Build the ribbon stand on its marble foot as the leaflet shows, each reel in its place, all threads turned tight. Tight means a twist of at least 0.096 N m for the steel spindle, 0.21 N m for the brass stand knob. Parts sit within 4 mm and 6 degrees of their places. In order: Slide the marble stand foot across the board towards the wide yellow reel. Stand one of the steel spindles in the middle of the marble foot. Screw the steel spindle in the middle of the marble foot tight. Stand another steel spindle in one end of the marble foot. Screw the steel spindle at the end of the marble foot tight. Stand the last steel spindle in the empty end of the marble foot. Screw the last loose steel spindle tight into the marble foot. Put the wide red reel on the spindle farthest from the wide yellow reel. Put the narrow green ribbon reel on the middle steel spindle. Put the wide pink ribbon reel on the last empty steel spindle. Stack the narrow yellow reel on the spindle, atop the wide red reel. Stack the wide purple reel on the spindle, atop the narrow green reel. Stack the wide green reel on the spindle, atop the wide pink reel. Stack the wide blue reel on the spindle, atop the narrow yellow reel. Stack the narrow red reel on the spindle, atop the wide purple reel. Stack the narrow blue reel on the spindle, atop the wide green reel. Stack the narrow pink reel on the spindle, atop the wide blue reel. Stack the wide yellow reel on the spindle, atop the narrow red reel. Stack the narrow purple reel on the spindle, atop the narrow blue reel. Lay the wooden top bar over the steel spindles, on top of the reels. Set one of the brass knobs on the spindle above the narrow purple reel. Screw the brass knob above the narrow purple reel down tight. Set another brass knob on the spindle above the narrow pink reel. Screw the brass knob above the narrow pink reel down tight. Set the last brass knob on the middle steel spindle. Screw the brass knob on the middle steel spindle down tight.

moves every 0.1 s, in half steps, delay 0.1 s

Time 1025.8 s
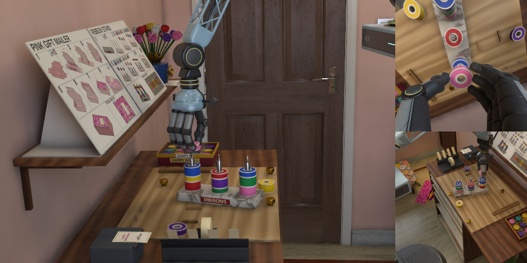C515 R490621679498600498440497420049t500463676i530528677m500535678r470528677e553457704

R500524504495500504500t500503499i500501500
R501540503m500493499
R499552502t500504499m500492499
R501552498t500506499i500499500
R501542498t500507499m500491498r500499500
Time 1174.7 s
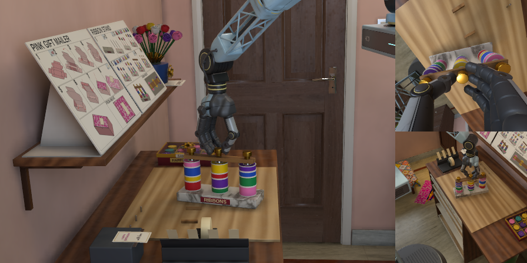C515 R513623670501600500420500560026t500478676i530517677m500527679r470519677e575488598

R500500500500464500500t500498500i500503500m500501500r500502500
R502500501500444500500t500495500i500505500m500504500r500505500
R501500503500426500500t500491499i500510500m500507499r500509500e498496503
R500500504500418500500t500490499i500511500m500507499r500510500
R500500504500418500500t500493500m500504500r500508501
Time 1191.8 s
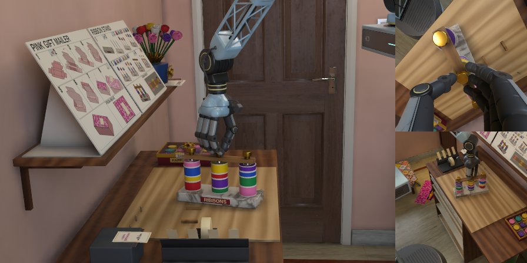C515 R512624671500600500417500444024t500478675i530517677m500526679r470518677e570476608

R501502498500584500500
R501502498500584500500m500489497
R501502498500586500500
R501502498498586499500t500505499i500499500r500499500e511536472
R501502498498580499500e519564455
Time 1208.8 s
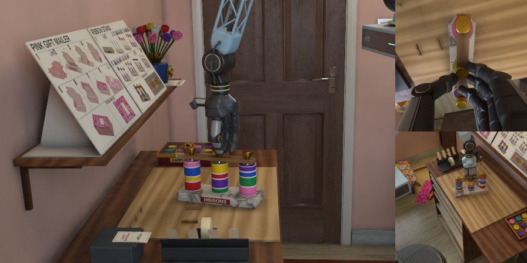C515 R515624669501600500548500588015t500482675i530516678m500520678r470503675e560451648

R490502497500600500500m500487496
R489502499500598500500t500518492
R488502500500596500500e506528453
R489502503500594500500
R490502506500592500500
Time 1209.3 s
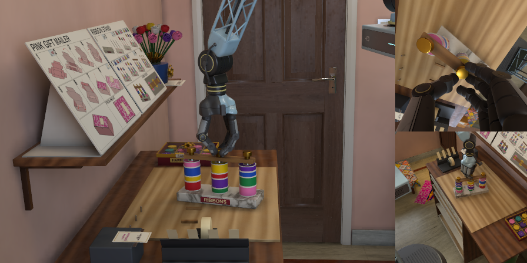C515 R512624667501600500599499517014t500483675i530516678m500520678r470500674e563457632

R492502507502592501500
R493502508502592501500
R492502509500590500500e507534460
R494502510500588500500e507534463
R497502510502588501500
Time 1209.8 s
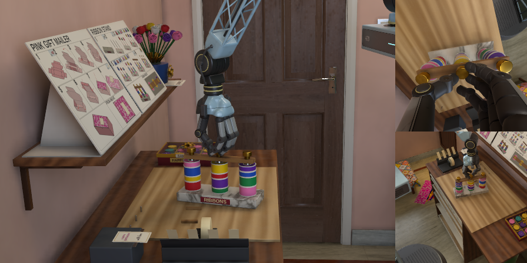C515 R509624669501600500578499437014t500483675i530516678m500520678r470500674e565465621

R499502511502588501500
R500502512500588500500
R500502512500590500500
R503502511502590501500
R505502512502588501500
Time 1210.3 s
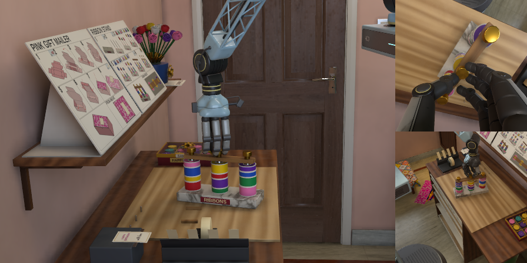C515 R508624671501600500507500400014t500483675i530517678m500520678r470500674e566472615

R506502510500588500500
R507502508500588500500
R508502509502588501500
R510500506502590501500
R509500505500590500500
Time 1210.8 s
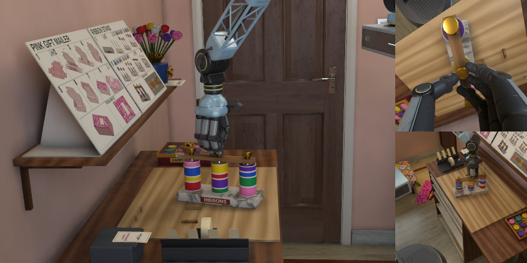C515 R510624674500600500432500426014t500483675i530517678m500520678r470500674e567476611

R510502503500588500500
R511502501501586498500
R511500501501584498500e509528475
R510500499500578500500e514526471
R508500498500570500500e512516479
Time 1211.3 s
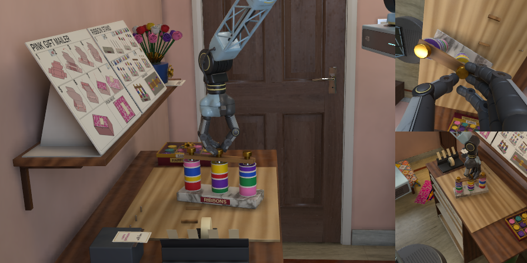C515 R512624674500600500400500497013t500483674i530516678m500520678r470500674e569480607

R505500499500554500500t500516493i500488496m500486495
R503500499501536498500
R501500498501520498500
hold
hold
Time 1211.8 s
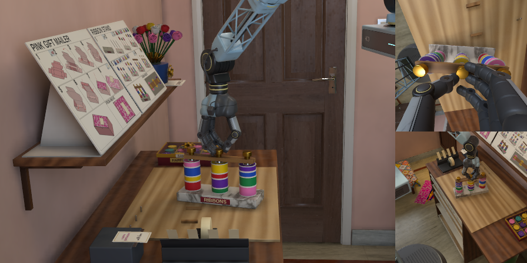C515 R514624674500600500407500537013t500484674i530515677m500520678r470500674e571483604

R500502500t500512495i500492497m500489496
Rt500504498i500497499m500496499
Rt500499500i500501500m500501500
R499498502r500501500
R501484503i500501500r500502500
R505466503500498500500t500500499i500501500m500501500
R518454501500484500500t500498499i500502499m500503499r500504500
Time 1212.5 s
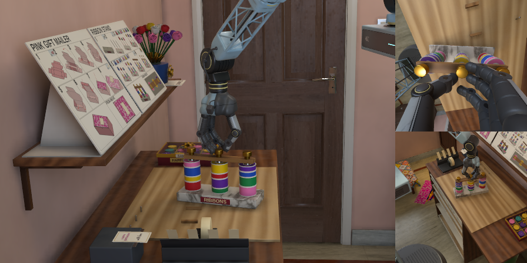C515 R514622674500600500408500538017t500481675i530518678m500522678r470501674e571482604

R531452499500468500500t500493501i500506500m500506500r500511502
R541454501500456500500t500489501i500510500m500509500r500518503
R547454502500448500500t500487501i500512500m500510500r500523503
R553458505501446498500t500486501i500512501m500511500r500523503
R554462503501444498500t500486501i500512501m500511500r500519502e526454494
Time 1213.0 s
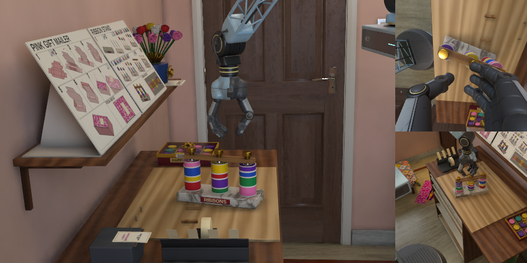C515 R523610674500600500400500503038t500470675i530529678m500532678r470522677e577469603

R555464501501442498500t500487501i500512501m500511500r500516501e528454495
R555466501501442498500t500487500i500512500m500512500r500513500e528452500
R554466503501444498500t500487500i500512500m500512500r500513500e528452504
R552466502501446498500t500489500i500509500m500510500r500510500e529452505
R547470502501450498500t500494500m500505500e527458506
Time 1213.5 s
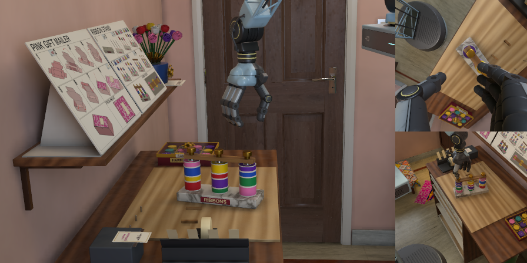C515 R538600675500600500412500453074t500452676i530546679m500549678r470546678e585455603

R540474502498458499500m500501500e520466505
R529482502498468499500m500499500e514476503
R520488502501480498500e511484501
R509494501501490498500m500499500
R503498499
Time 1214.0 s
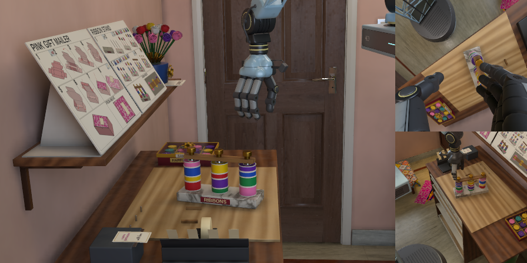C515 R546595675500600500430500429080t500448676i530550679m500551678r470550678e590446604

hold
hold
hold
hold
hold
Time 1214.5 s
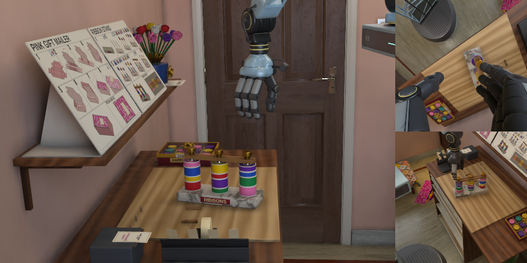C515 R546595675500600500430500428080t500448676i530550679m500551678r470550678e590446604

hold
hold
hold
hold
hold
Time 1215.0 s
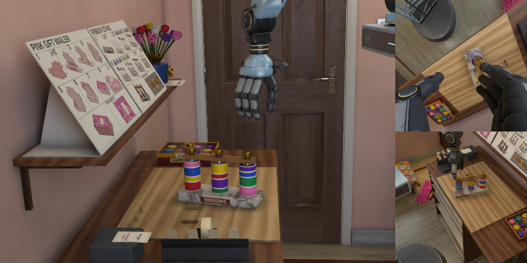C515 R546595675501600500430500428080t500448676i530550679m500551678r470550678e590446604

done
